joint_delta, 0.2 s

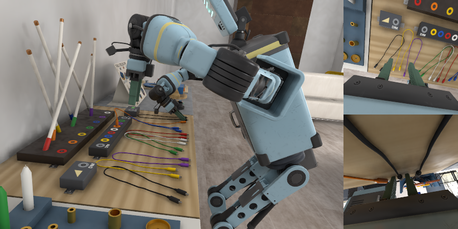R joints 110 50 -107 104 -63 101 -130, 317 -278 15, -77 -5 -64, 7 -100 0, 25. L joints 137 64 -88 108 100 -102 44, 476 352 245, 9 1 -100, 0 -100 -1, 42. Torso joints 380. Base. Camera 326 1101 421, 4 -96 -27, -99 -7 9

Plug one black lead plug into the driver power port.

R499501500501495495499475 L500499500499500500500500 B500500500
